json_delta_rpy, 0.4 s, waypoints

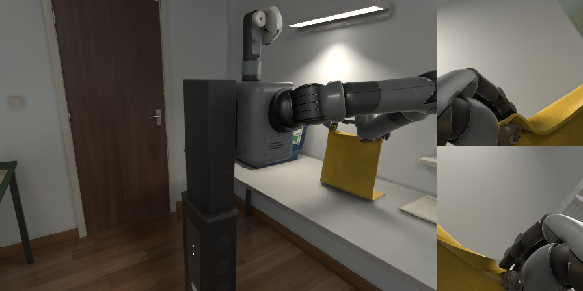R 680 -91 308, 51 7 -86, 85 11 52, 0, tips 15 45 120, 25 60 125, 6 62 124, -13 55 121. L 675 140 314, 52 -5 -85, -85 5 -53, 0, tips 18 -46 120, 25 -60 125, 6 -61 126, -13 -54 121. Base. Camera -462 -699 561, 47 84 -26, 87 -49 0

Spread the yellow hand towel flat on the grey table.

{"right": {"position": {"x": -38.3, "y": -1.8, "z": -37.7}, "rotation": {"roll": -0.1, "pitch": 0.3, "yaw": 0.1}, "thumb": {"thumb_x": 5.2, "thumb_y": 21.2, "thumb_z": -10.7}, "index": {"index_x": -2.0, "index_y": -19.7, "index_z": -8.1}, "middle": {"middle_x": 0.0, "middle_y": -7.6, "middle_z": -3.6}, "ring": {"ring_x": -0.1, "ring_y": -0.1, "ring_z": 0.0}}, "left": {"position": {"x": -37.3, "y": -0.3, "z": -38.2}, "rotation": {"roll": -0.1, "pitch": 0.1, "yaw": 0.5}, "thumb": {"thumb_x": 2.2, "thumb_y": -20.7, "thumb_z": -10.6}, "index": {"index_x": -1.0, "index_y": 18.2, "index_z": -7.3}, "middle": {"middle_x": 0.0, "middle_y": 10.9, "middle_z": -4.9}, "ring": {"ring_x": -0.1, "ring_y": -0.4, "ring_z": 0.0}}}
